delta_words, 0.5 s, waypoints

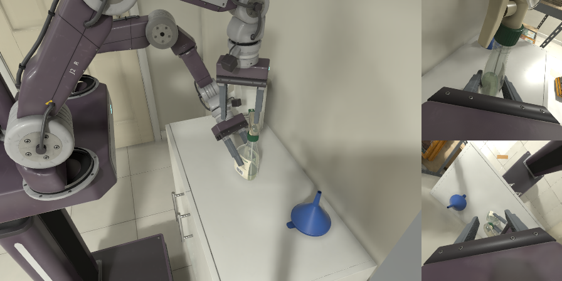R 63 402 582, -1 100 1, -97 -1 23, 70. L 103 646 684, 45 64 -62, -81 0 -59, 50. Camera 1529, -2 64 77, 100 3 0

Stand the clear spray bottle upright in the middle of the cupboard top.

R left 1 tipaway 0 L right 6 down 9 near 3 tipaway 0 close 10
